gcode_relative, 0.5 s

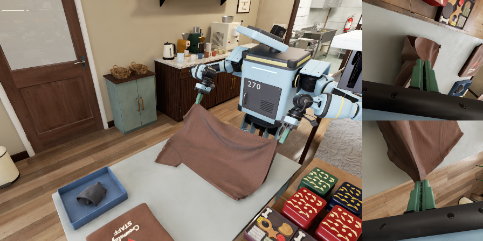R 400 -265 1059, 45 1 -89, 89 0 45, 2. L 397 317 1063, 46 -1 -89, 89 4 46, 3. Base. Camera 1288 586 1649, -56 -65 -51, -76 65 0

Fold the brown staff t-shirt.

T1 G91 G1 X-46.6 Y-0.1 Z-35.3 A0.0 B9.2 C0.0 S1.2
T2 G91 G1 X-46.6 Y-0.2 Z-34.9 A0.4 B8.9 C-1.1 S5.0
